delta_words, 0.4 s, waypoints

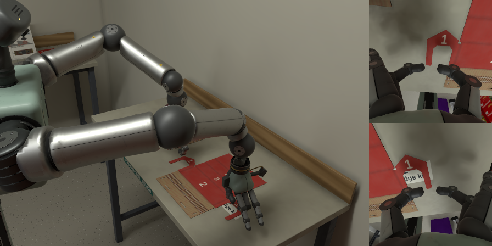R 175 784 860, 1 100 -2, 43 -2 -90, 23, tips 0 -22 128, 23 100 131, 0 18 129, -23 100 131. L -21 781 1180, 0 100 2, 53 2 -85, 23, tips 0 22 128, 23 -101 130, 0 -18 129, -23 -101 130. Base. Camera 1711, 0 48 87, 100 -1 0

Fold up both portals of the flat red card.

R down 10 ccw 6 open 5t500498501i500502498m500504501r500502498 L down 8 tipaway 0 open 4t500502500i500498498m500496502r500498498 B500500500
